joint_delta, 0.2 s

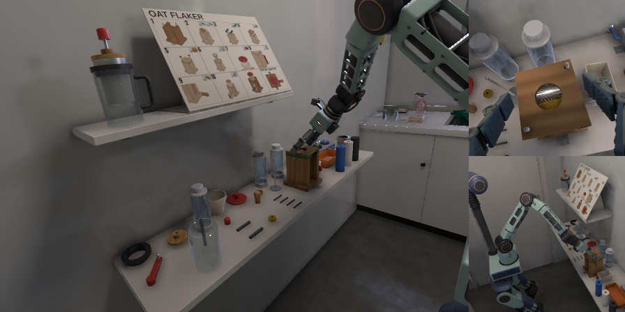R joints -14 39 -55 110 94 44 81, 616 -214 170, 65 -1 -76, 1 -100 1, 106. Torso joints 355. Base. Camera 108 597 480, 71 -62 -33, -68 -73 -11

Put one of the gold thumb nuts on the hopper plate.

R486464481521468498509500
